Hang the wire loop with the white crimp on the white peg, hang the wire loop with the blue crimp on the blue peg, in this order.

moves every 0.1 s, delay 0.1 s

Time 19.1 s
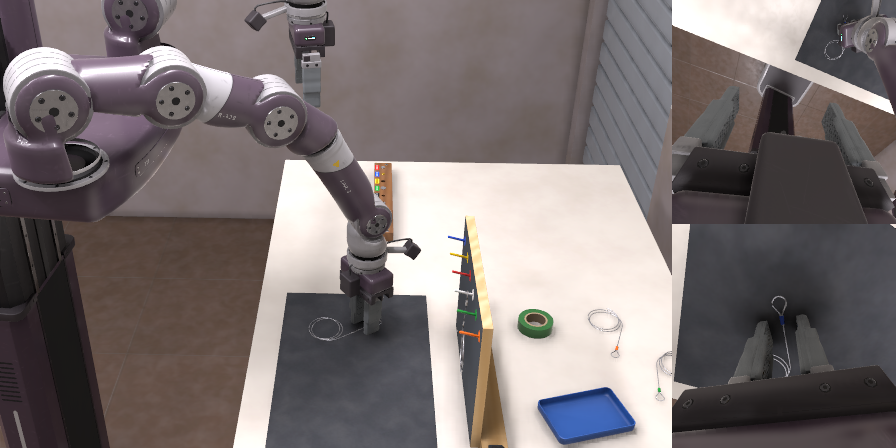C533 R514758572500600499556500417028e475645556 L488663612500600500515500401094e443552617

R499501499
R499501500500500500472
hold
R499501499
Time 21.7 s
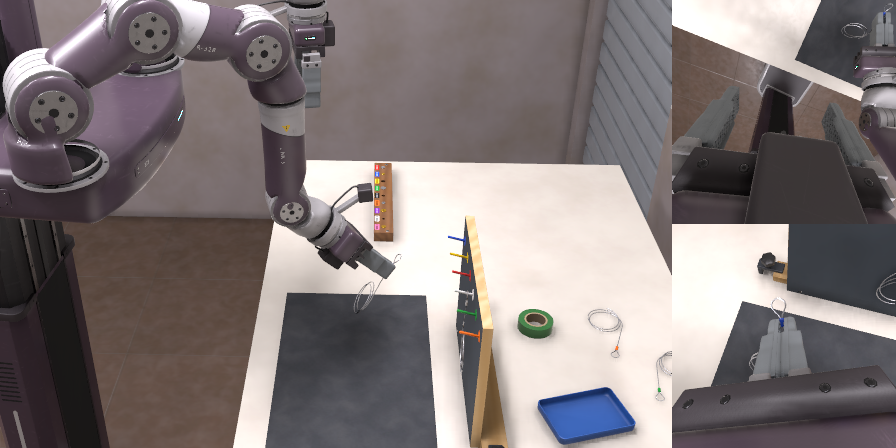C533 R524724568574566516532487406004e470618555 L488663612500600500515500401094e443553617

R509483497500506482500
R509483497498506481500
R509485497497506481500
R515490498498505482500
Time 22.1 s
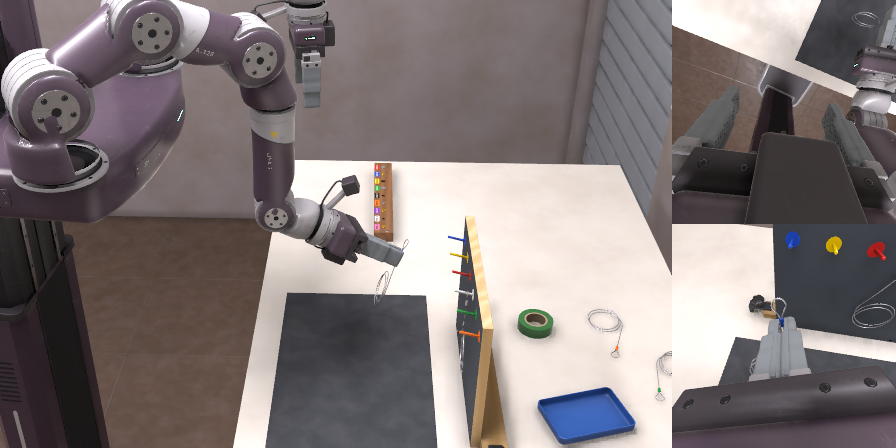C533 R528716567589545508518480404004e468622559 L488663612500600500515500401094e443553617

R520496499500505484500
R523499499501505485500
R523501499502505486500
R518501500502504488500
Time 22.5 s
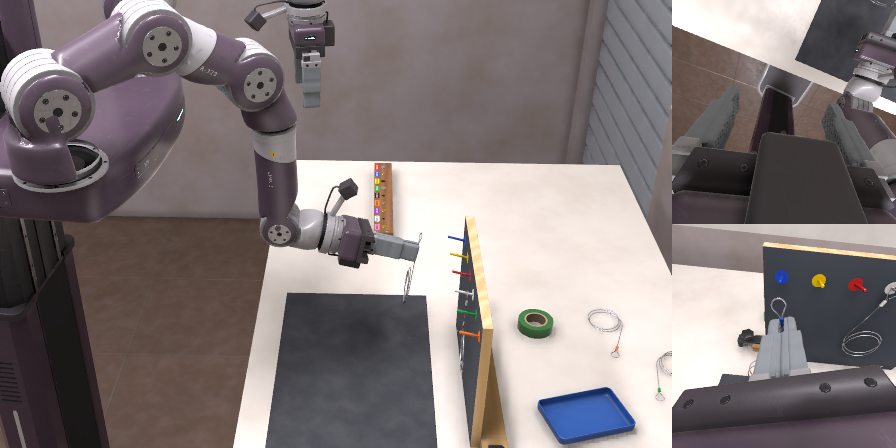C533 R536714567597522500505476403004e467634561 L488663612500600500515500401094e443553617

R512500500501502492500
R505499500501501496500
R501499500
hold
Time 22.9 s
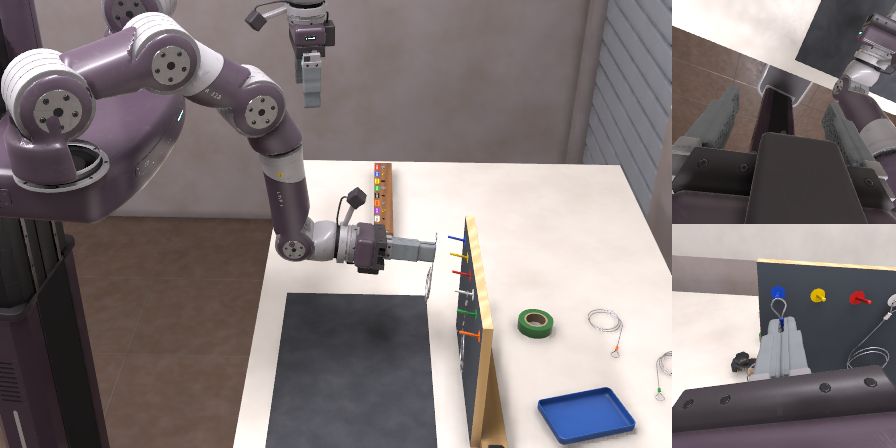C533 R542714566599510496498478403004e467643560 L488663612500600500515500401094e443553617

hold
hold
hold
hold
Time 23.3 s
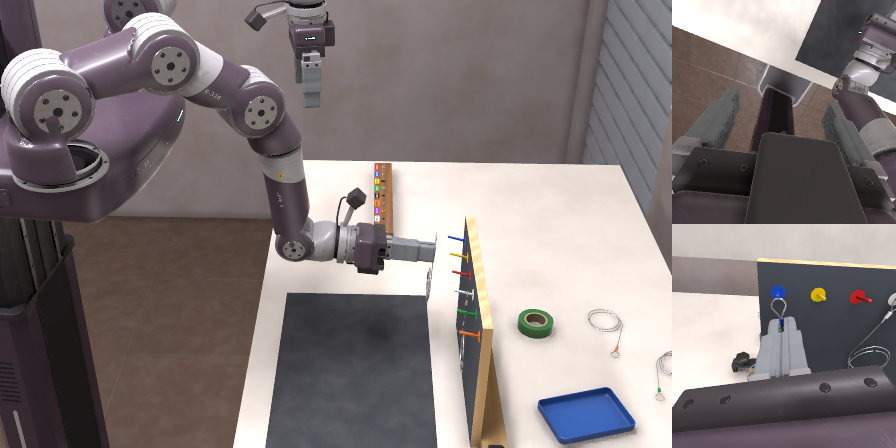C533 R542714567599510496498478403004e467643560 L488663612500600500515500401094e443553617

hold
hold
hold
hold
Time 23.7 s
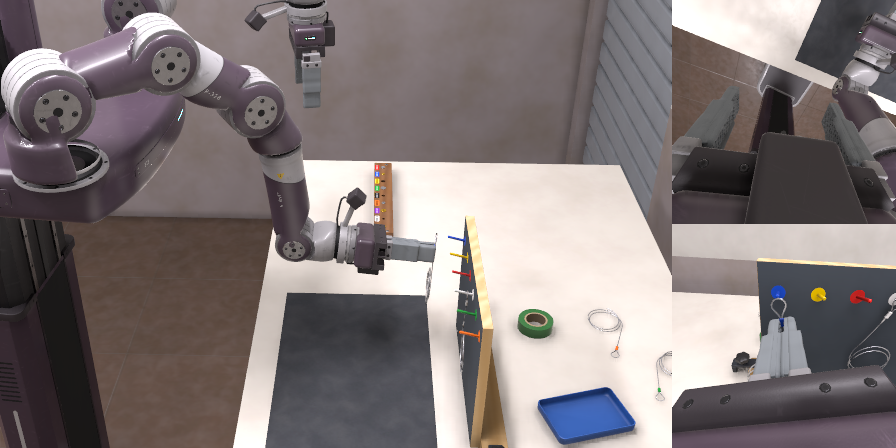C533 R542714567599510496498478403004e467643560 L488663612500600500515500401094e443553617

R506499500
R512500500
R513500500
R512501500
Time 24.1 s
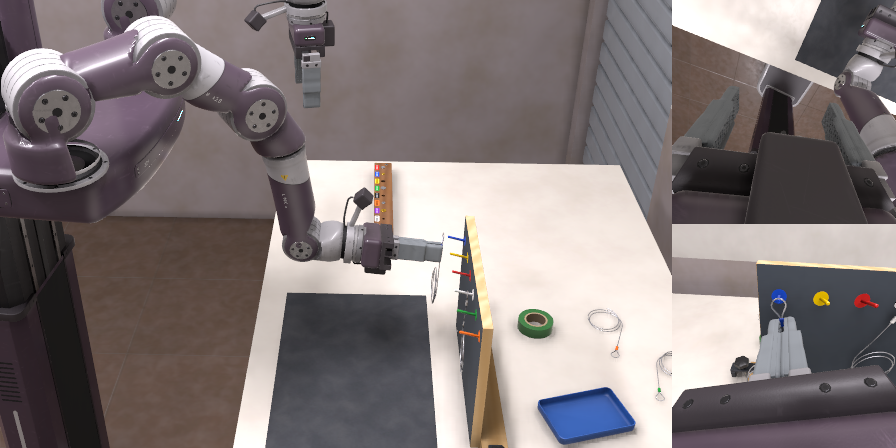C533 R547714567599510496498478403004e468644559 L488663612500600500515500401094e443553617

R511501499
R510502499
R508503500
R505504499
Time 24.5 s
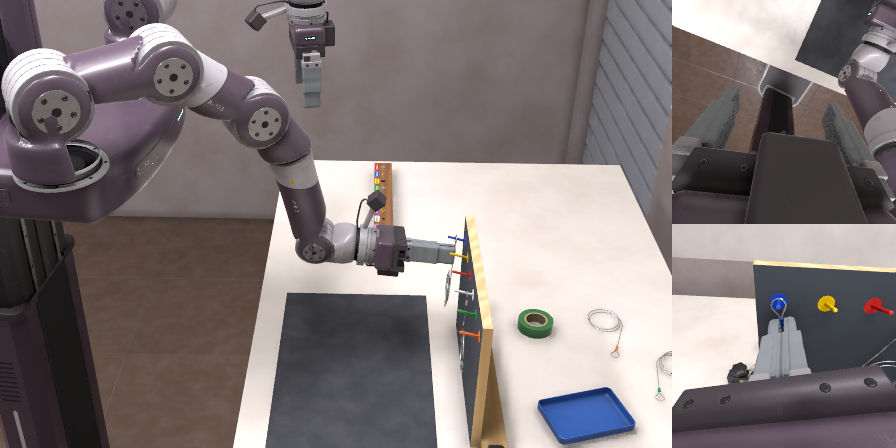C533 R551715567599510496498478403004e469646558 L488663612500600500515500401094e443553617

R502502499
hold
hold
hold
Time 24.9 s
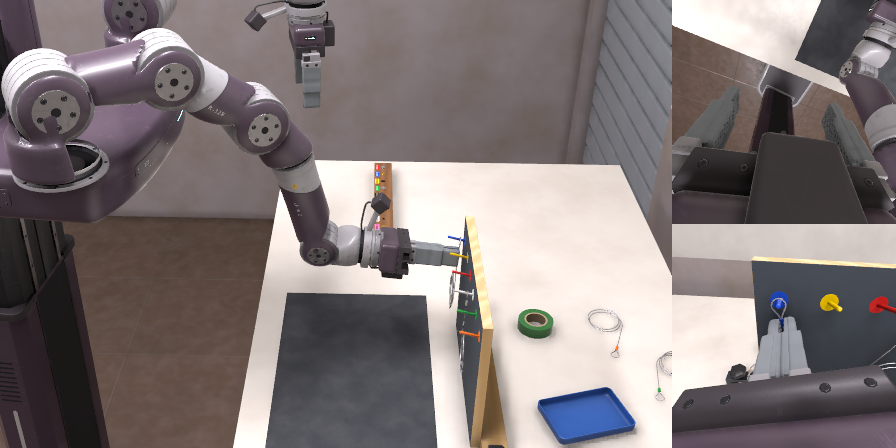C533 R553716567599510496498478403004e469648557 L488663612500600500515500401094e443553617

hold
hold
hold
hold
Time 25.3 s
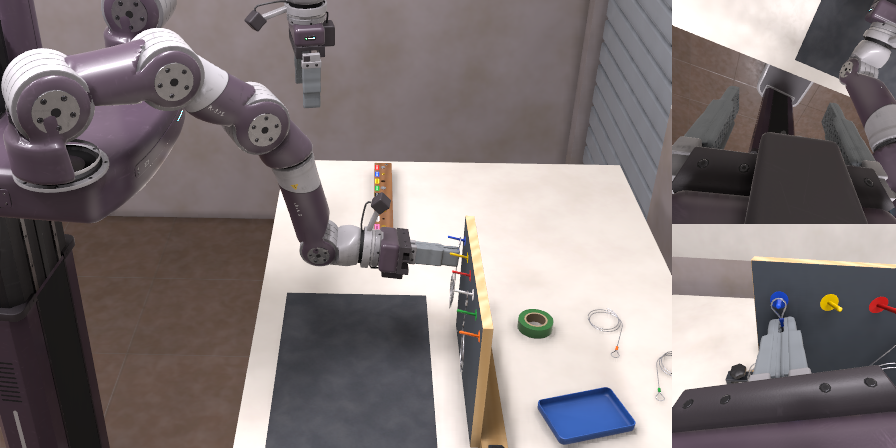C533 R553716567599510496498478403004e469648557 L488663612500600500515500401094e443553617

hold
hold
hold
hold
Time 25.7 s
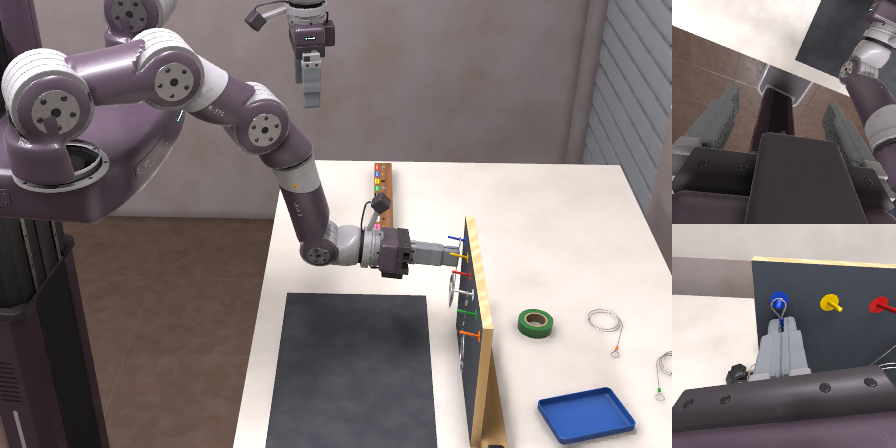C533 R553716567599510496498478403004e469648557 L488663612500600500515500401094e443553617

hold
hold
R499500499500500500523
hold
hold
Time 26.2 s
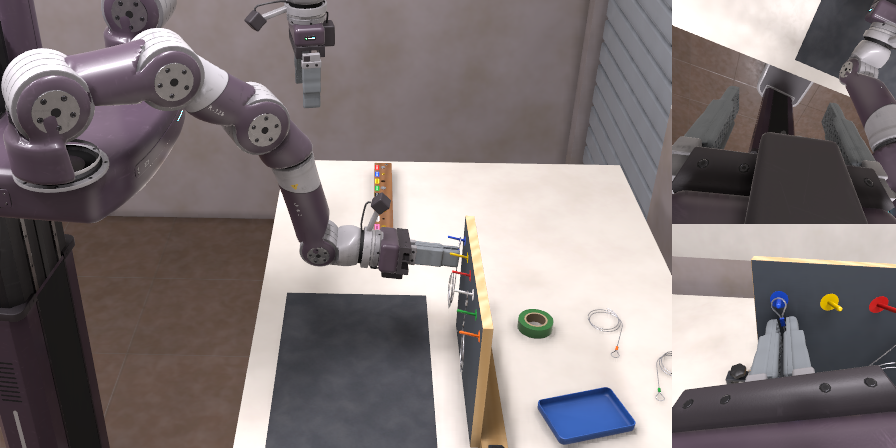C533 R552716567599510496498478403023e469648557 L488663612500600500515500401094e443553617

hold
R497498500
R490497500
R482497500500500500540
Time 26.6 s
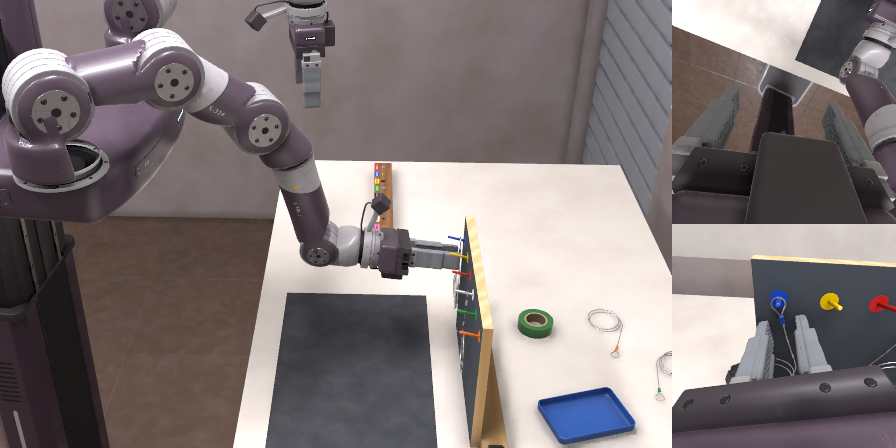C533 R552716567599510496498478403027e469648557 L488663612500600500515500401094e443553617

R472496500500500500540
R466495500500500499540
R465495500500500499527
R467495500
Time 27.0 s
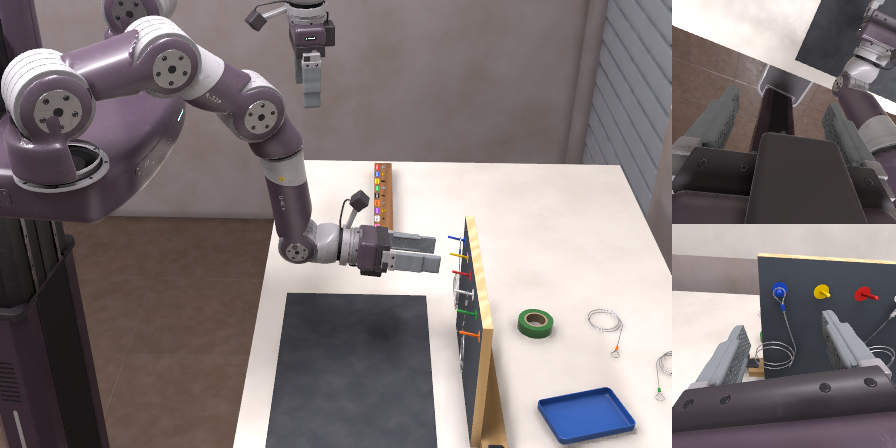C533 R542715567599510496498478403080e466644560 L488663612500600500515500401094e443553617

R474496500
R482497499
R491498500
hold
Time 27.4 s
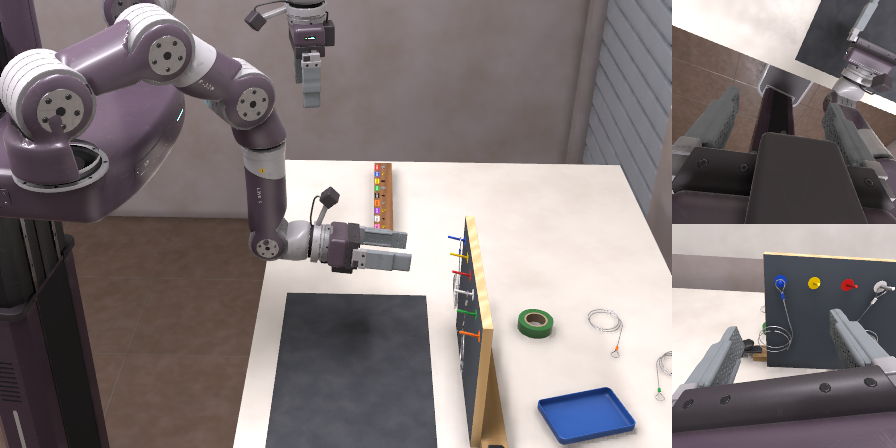C533 R531714567599510496499478403094e463641564 L488663612500600500515500401094e443553617

R499499499
hold
hold
hold
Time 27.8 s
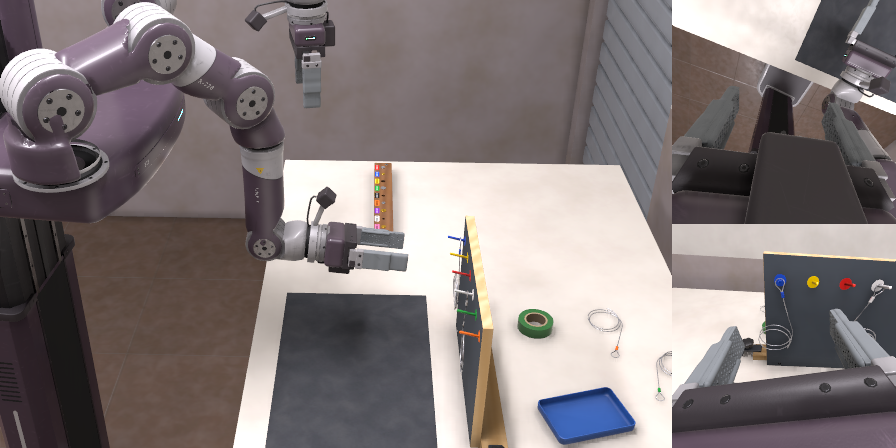C533 R530714567599510496498478403094e463641564 L488663612500600500515500401094e443553617

hold
hold
hold
hold
hold
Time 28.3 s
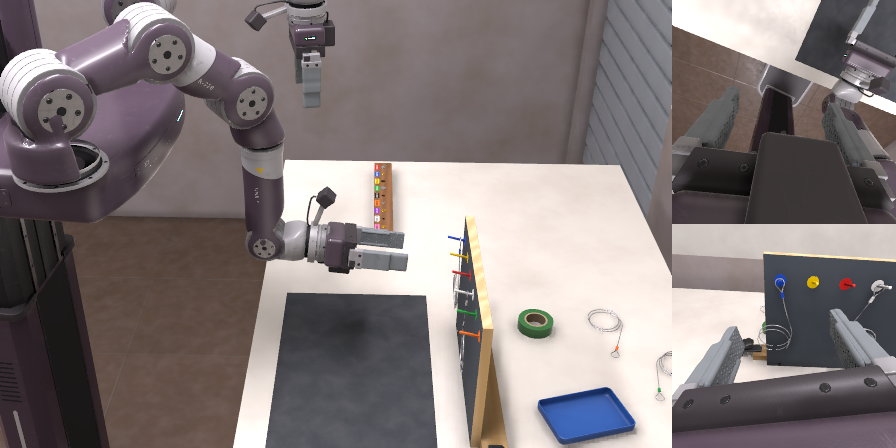C533 R530714567599510496498478403094e463641564 L488663612500600500515500401094e443553617

hold
hold
hold
hold
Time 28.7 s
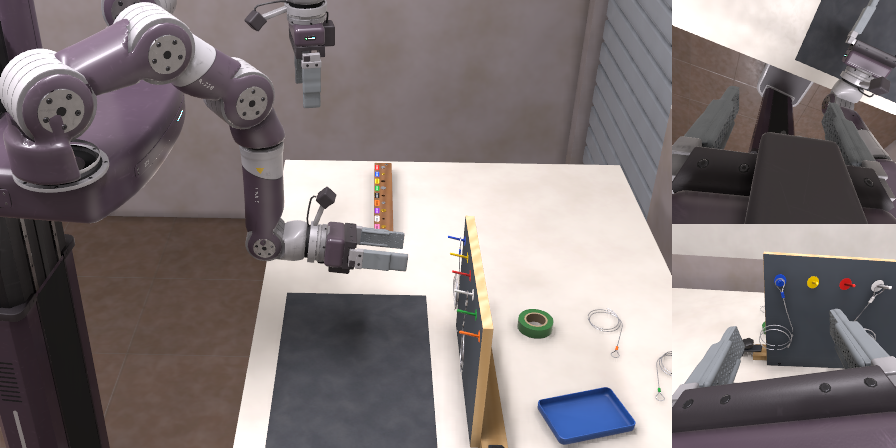C533 R530714567599510496498478403094e463641564 L488663612500600500515500401094e443553617

hold
hold
hold
hold
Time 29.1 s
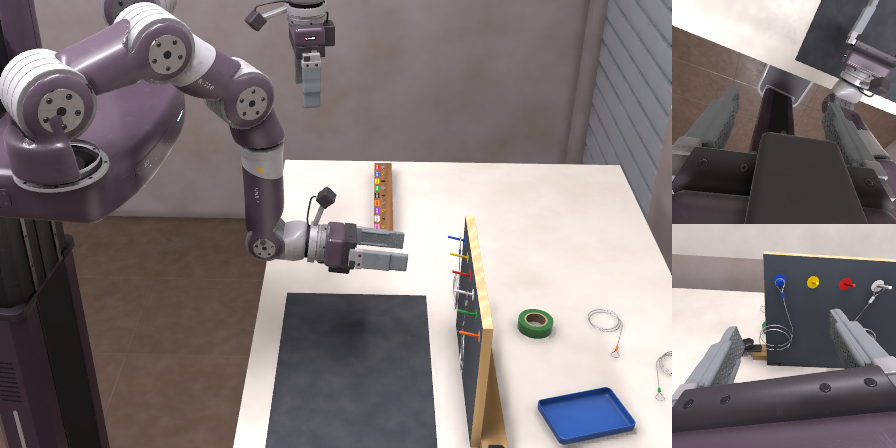C533 R530714567599510496498478403094e463641564 L488663612500600500515500401094e443553617

done
